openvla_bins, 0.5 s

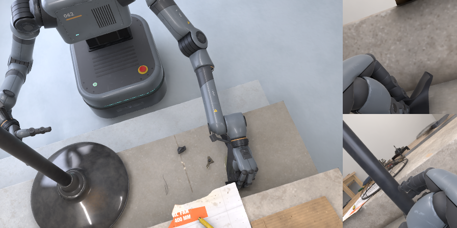R -436 105 1211, 99 10 2, -8 87 -49, 96, tips 17 -13 122, 29 106 124, 6 107 125, -18 107 121. L 247 253 1274, -4 90 44, -38 -42 82, 0, tips 16 -40 124, 24 -50 125, 6 -47 123, -14 -43 56. Camera 1302, -12 -42 -90

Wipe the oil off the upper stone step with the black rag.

128 128 128 128 128 128 255 128 128 128 128 128 128 128 128 128 128 128 128 122 95 144 128 128 129 0 128 128 128 128 128 128 128 128 128 128 128 128
